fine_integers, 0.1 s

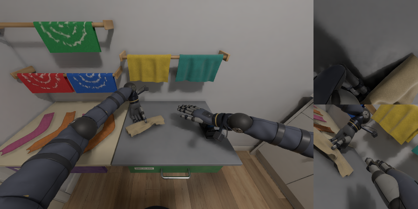R 508 -182 882, 28 25 -93, 69 62 37, 30, tips 55 104 75, 26 144 97, 4 154 102, -17 145 98, -40 123 86. L 574 74 824, -73 -50 -47, -39 -26 88, 9, tips 16 -27 125, 21 -52 126, 4 -50 127, -13 -49 122, -28 -49 109. Base. Head 0 39. Camera 136 0 1318, 78 0 -63, 0 -100 0
50813,-18163,88164,11985,26874,5188,3007,5524,10361,7469,2642,14366,9671,428,15368,10173,-1735,14507,9755,-4010,12251,8556,57381,7376,82364,18675,-9904,-5948,882,1563,-2720,12537,2103,-5246,12627,420,-4959,12659,-1293,-4904,12242,-2771,-4911,10949,0,0,0,-8,6808

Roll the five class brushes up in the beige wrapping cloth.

50813,-18170,88164,11985,26873,5188,3001,5526,10353,7526,2648,14379,9656,440,15293,10246,-1729,14504,9759,-4024,12174,8621,57376,7388,82355,18685,-9890,-5960,0,1609,-4716,12056,1983,-3960,12201,388,-4345,12391,-1292,-4693,12151,-2761,-4904,10947,27,0,-1,-18,6805
